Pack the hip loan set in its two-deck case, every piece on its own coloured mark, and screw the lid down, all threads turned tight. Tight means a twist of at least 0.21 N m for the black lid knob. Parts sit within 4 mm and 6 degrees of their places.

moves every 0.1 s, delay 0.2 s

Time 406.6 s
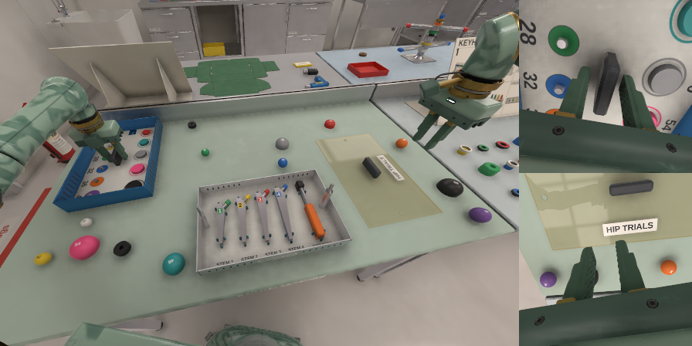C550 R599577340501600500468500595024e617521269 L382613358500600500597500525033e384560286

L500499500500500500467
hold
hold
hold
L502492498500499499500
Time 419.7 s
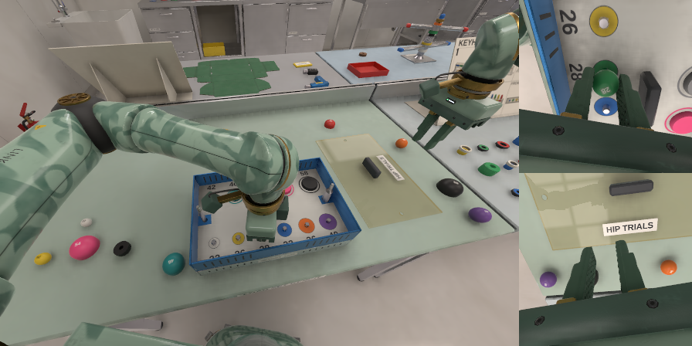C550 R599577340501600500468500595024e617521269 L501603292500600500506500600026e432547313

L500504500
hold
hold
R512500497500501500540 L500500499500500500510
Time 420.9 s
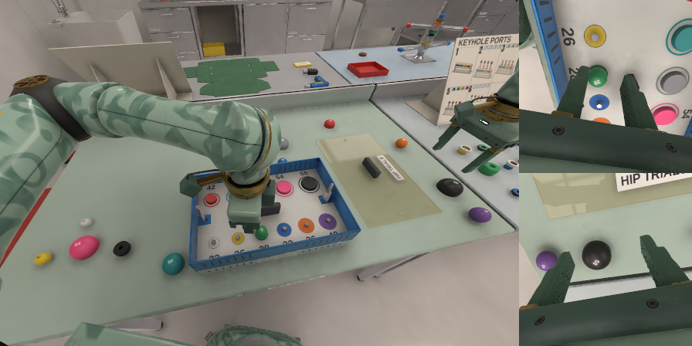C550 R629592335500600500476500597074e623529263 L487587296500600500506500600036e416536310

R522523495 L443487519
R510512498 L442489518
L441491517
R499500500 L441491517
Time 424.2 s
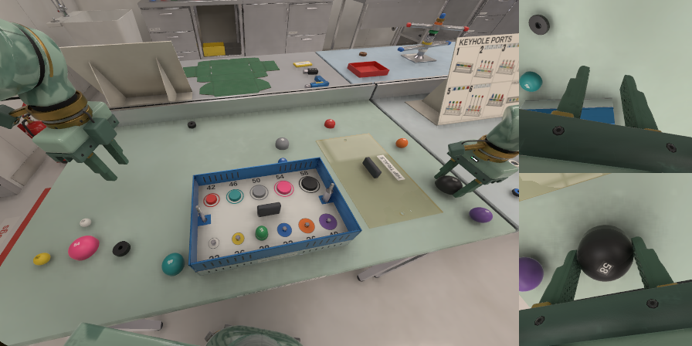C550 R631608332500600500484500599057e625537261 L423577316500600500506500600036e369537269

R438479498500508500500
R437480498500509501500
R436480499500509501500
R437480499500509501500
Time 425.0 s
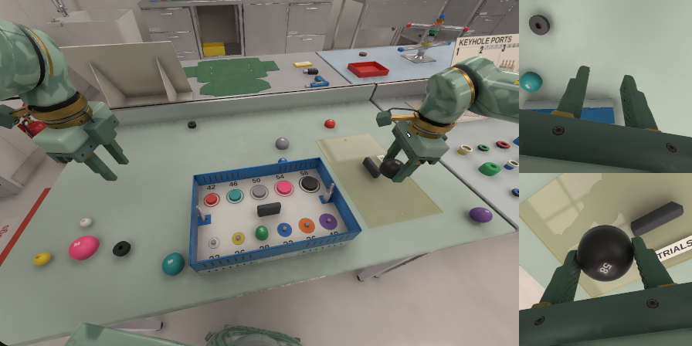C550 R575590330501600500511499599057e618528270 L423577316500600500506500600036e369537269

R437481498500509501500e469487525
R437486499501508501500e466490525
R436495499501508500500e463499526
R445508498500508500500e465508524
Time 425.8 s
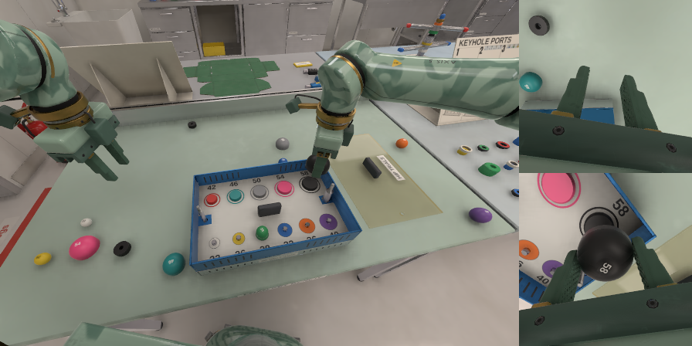C550 R533590329501600499531501595057e593527289 L423578316500600500506500600036e369537269

hold
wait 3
R501500499
hold
hold
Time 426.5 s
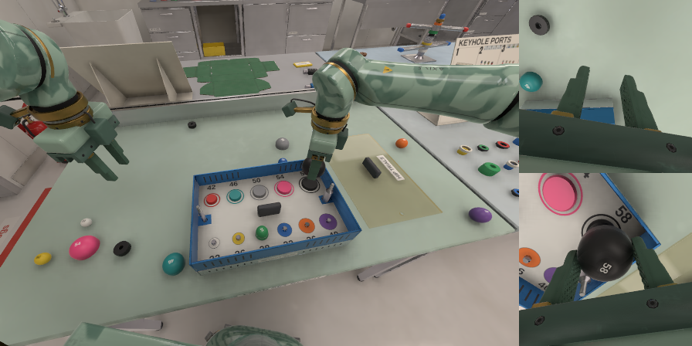C550 R533590329501600499531500595057e593528289 L423578316500600500506500600036e369537269

hold
R500506497501500501500
R500513495
R500519495
R500521497
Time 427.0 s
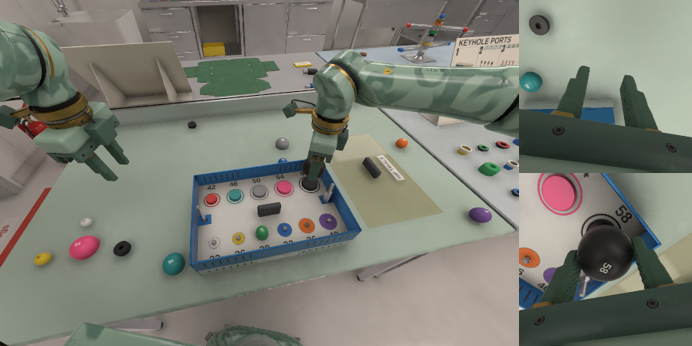C550 R533593328500600500531500595057e594530288 L423578316500600500506500600036e369537269

R500518498
R500514499
R500511499
R500509499
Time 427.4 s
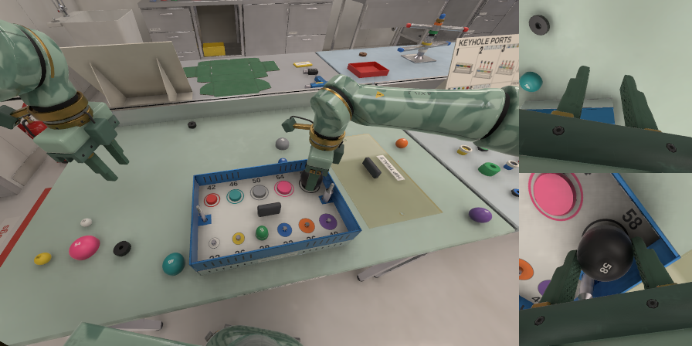C550 R533601327500600500531500595057e594535289 L423578316500600500506500600036e369537269

R500506499
R500504499
R500502499
hold
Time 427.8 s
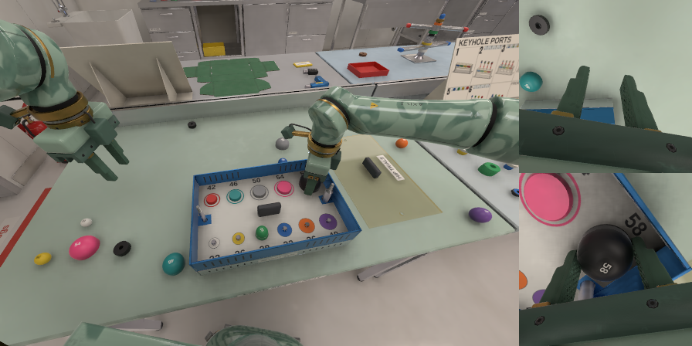C550 R533604327500600500531500595057e594536289 L423578316500600500506500600036e369537269

hold
R500499500
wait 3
R500500499500500500510
R500500499500500500509
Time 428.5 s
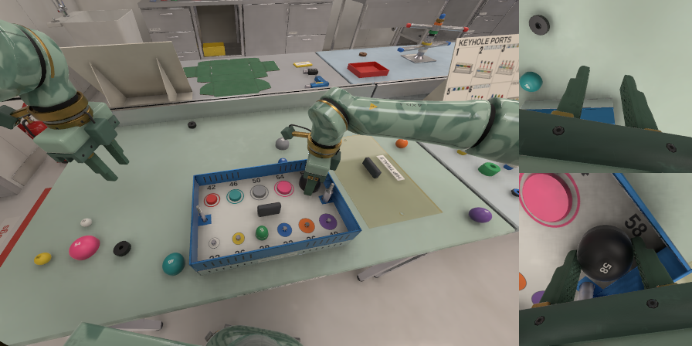C550 R533604327500600500531500595057e594536289 L423578316500600500506500600036e369537269

R500499499
R501487500
R502470499
R510456497
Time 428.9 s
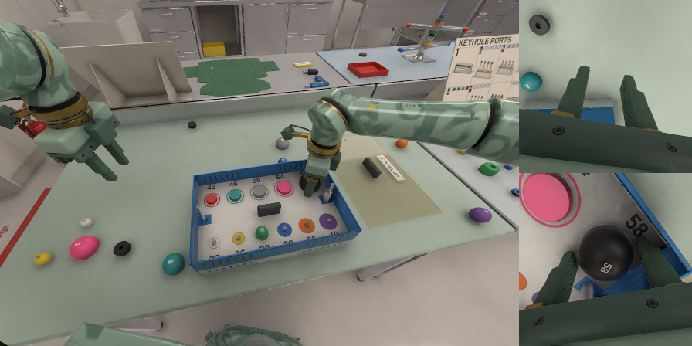C550 R533603327500600500531500595066e594535289 L423578316500600500506500600036e369537269

R522450495
R539461492
R554481489
R563497487
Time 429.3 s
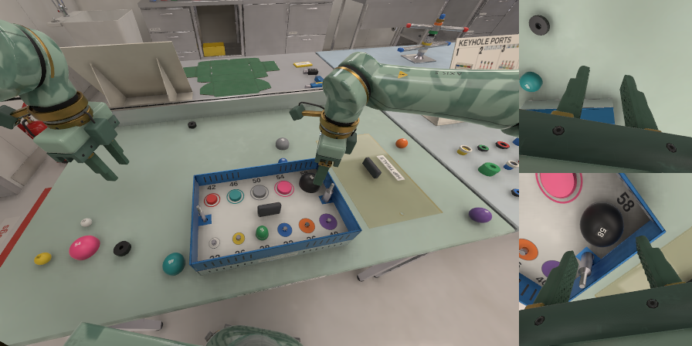C550 R540585326500600501531499595066e602524283 L423578316500600500506500600036e369537269

R564506486
R564511486
R564512487
R564512487
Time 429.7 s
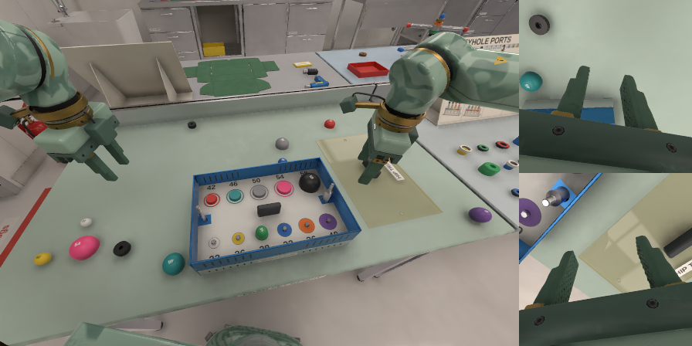C550 R566584321499600501531499595066e620525267 L423578316500600500506500600036e369537269

R564512486
R564512486499500499500
R564513486
R563513486
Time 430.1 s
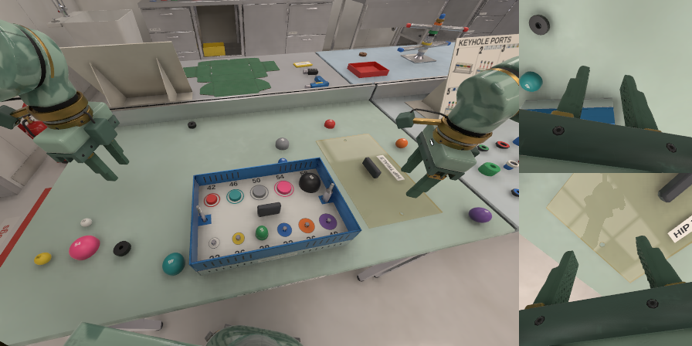C550 R593589316499600501531500595066e630529251 L423578316500600500506500600036e369537269

R563512487
R563512487
R563512486
R554513488
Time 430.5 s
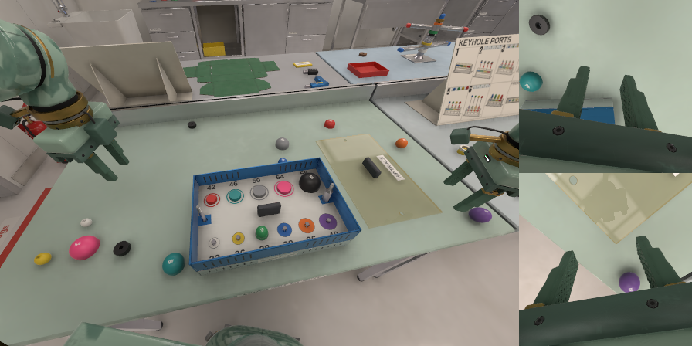C550 R620595311500600500531500595066e635533239 L423578316500600500506500600036e369537269

R540515491
R523511495
R509505498
hold
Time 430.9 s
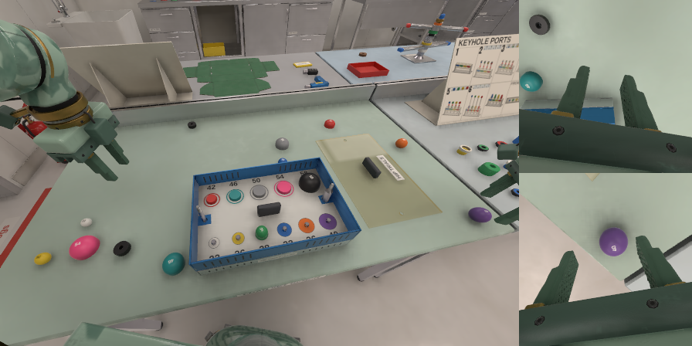C550 R642601307500600500531500595066e636535235 L423578316500600500506500600036e369537269

hold
R499499500
hold
R499499500
R498499500
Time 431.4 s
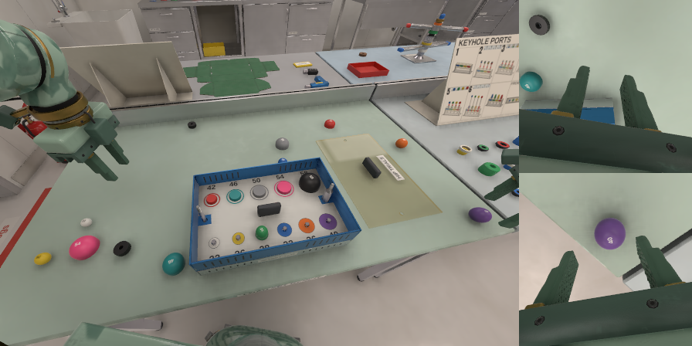C550 R642601307500600500531500595066e636536235 L423578316500600500506500600036e369537269

hold
hold
R500505502499500500490
R501511504
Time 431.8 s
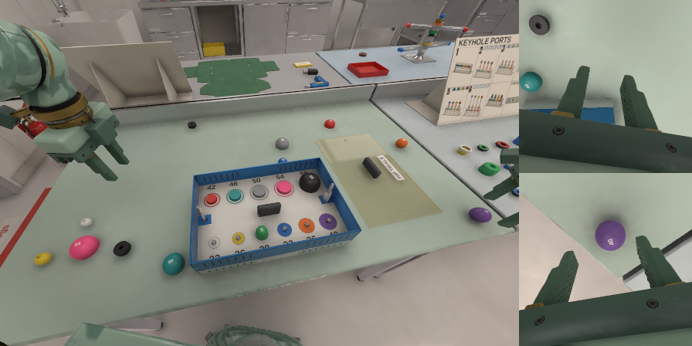C550 R642601307500600500531500595066e636536235 L423578316500600500506500600036e369537269

R501517504
R501519503
R501518501
R500514500
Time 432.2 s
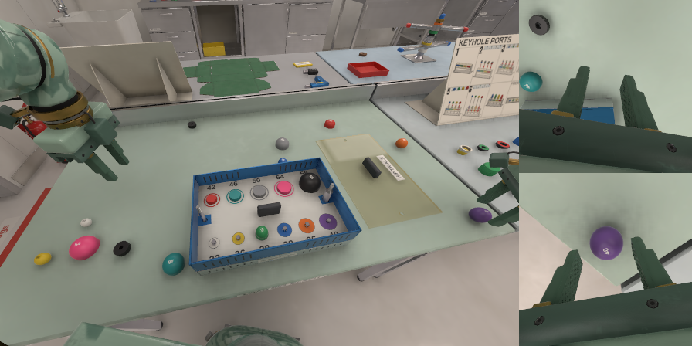C550 R642609309500600499531501595056e635537238 L423578316500600500506500600036e369537269

R499510500
R500505500
R500502499
hold
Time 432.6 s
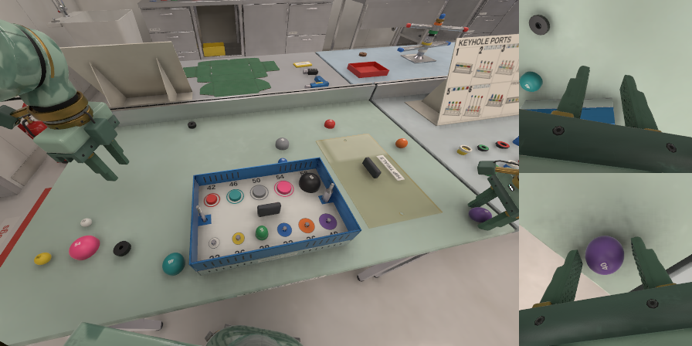C550 R642613309500600499531501595056e635539239 L423578316500600500506500600036e369537269

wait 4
R501500499
hold
hold
hold
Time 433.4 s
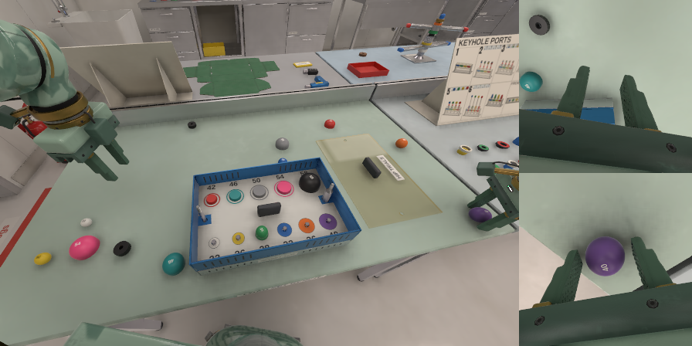C550 R642613309500600499531501595056e635539239 L423578316500600500506500600036e369537269

R500499500500501500460
R500499500500501500460
R500499500500500500460
R500499500500500500490
R493494499500500500490
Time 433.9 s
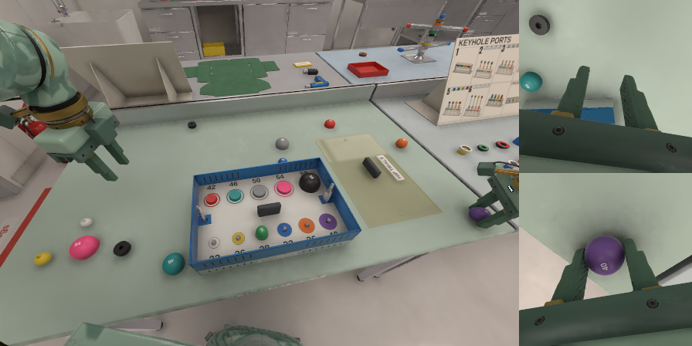C550 R642613309500600499532501595037e635539239 L423578316500600500506500600036e369537269

R482484499500500500490e501492495
R468477498e501489494
R453477497
R445479496
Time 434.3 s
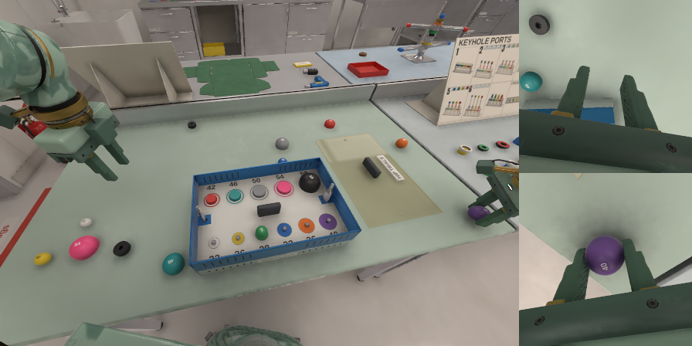C550 R637609308500600499532500595037e635536238 L423578316500600500506500600036e369537269

R442480496
R441480497500500501500
R441480497
R441480497
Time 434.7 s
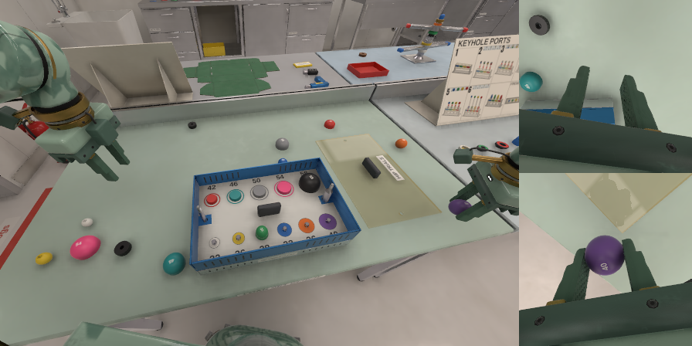C550 R610599307501600500532500595037e635534239 L423578316500600500506500600036e369537269

R441481496e491489524
R440484496e488489529
R439486497e485491533
R439488497500499501500e481492536
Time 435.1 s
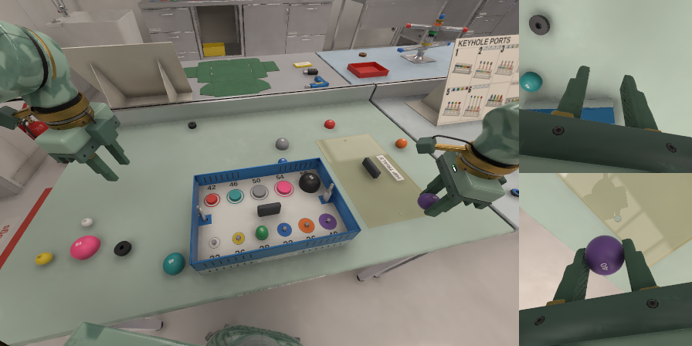C550 R588592305501600500532500595037e631530249 L423578316500600500506500600036e369537269

R439489496e476489538
R438491496e471493541
R437495496e467497542
R444501496
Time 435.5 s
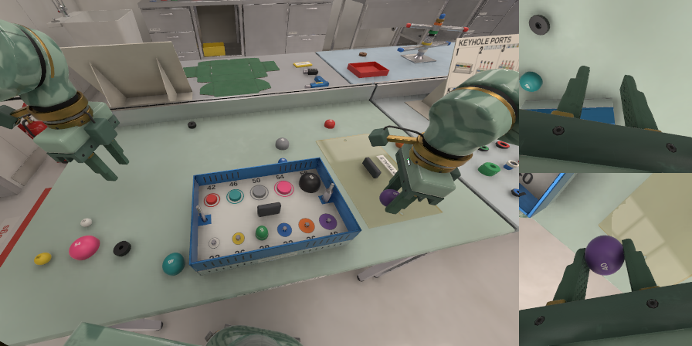C550 R559586303501600500531500595037e621525266 L423578316500600500506500600036e369537269

R457506497
R473507498
R488505499
hold
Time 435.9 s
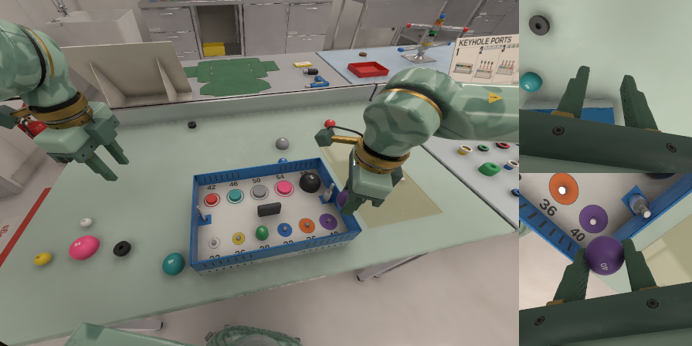C550 R541588301501600499531501595037e609526278 L423578316500600500506500600036e369537269

R500499500501500500500
hold
hold
R500506497
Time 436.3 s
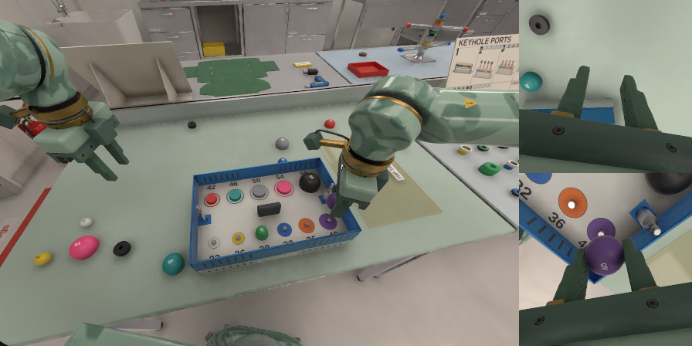C550 R540588301500600500531500595037e609526278 L423578316500600500506500600036e369537269

R500514494
R501520494500501500500
R501522496
R500519498
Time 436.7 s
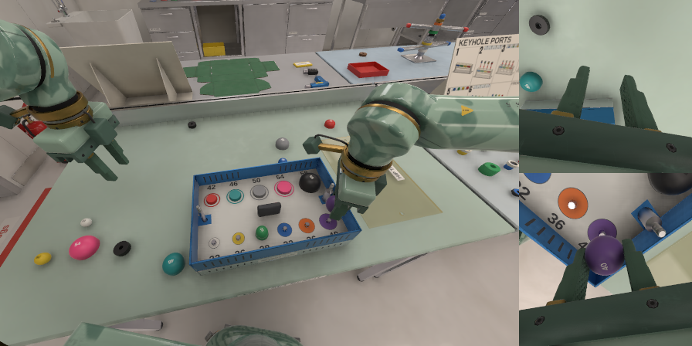C550 R540594300501600500532500595037e609530279 L423578316500600500506500600036e369537269

R500514499
R500511499
R500509500
R500506500
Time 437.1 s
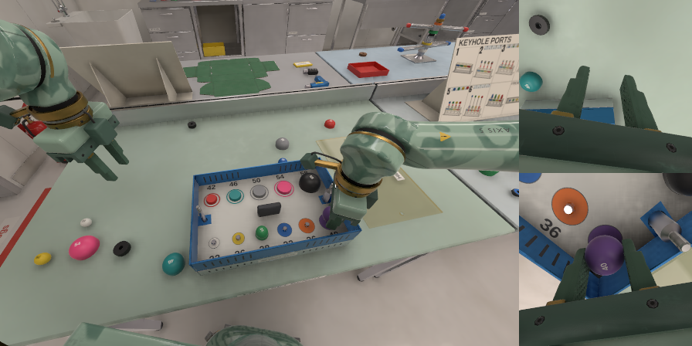C550 R540600299500600500532500595037e609534279 L423578316500600500506500600036e369537269

R500504500
hold
hold
R500500499500500500511
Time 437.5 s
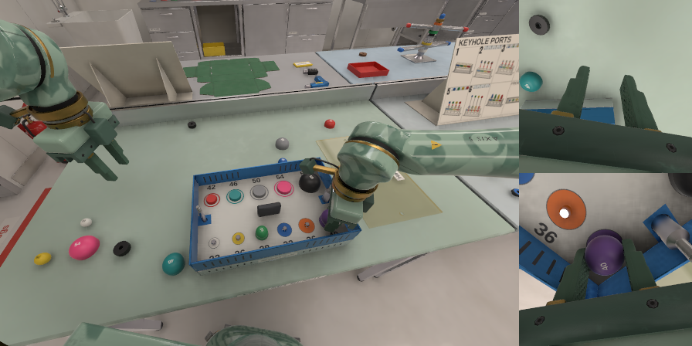C550 R540603299500600500532500595037e609535279 L423578316500600500506500600036e369537269

hold
hold
hold
R500497500
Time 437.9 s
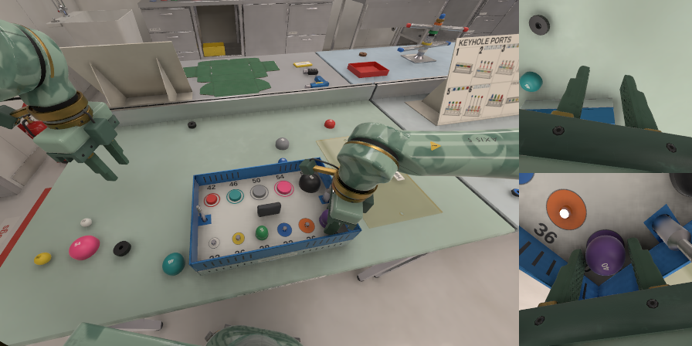C550 R540603299500600500532500595048e609535279 L423578316500600500506500600036e369537269

R500483501
R502466503
R507455510
R513453520500499500500
R521468534500498500500
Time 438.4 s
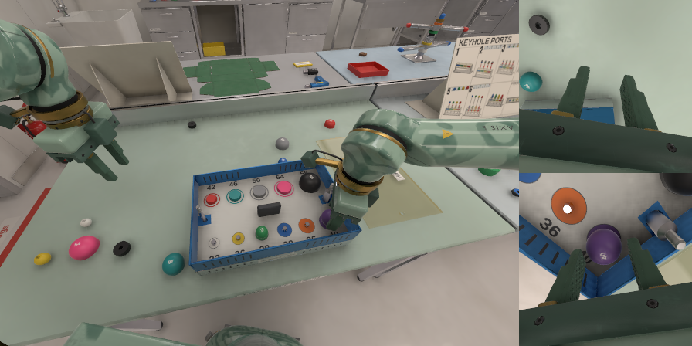C550 R541593300500600500532500595048e610528278 L423578316500600500506500600036e369537269

R528488545500497500500
R532504549500497500500
R532513550500497500500
R532519549500497499500
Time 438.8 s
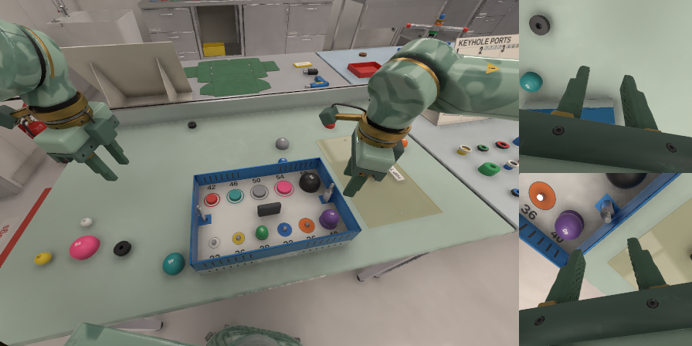C550 R552583319500600500528500596048e611523276 L423578316500600500506500600036e369537269

R531522548501497499500
R531523548501497499500
R530524546501497499500
R524524536501498499500
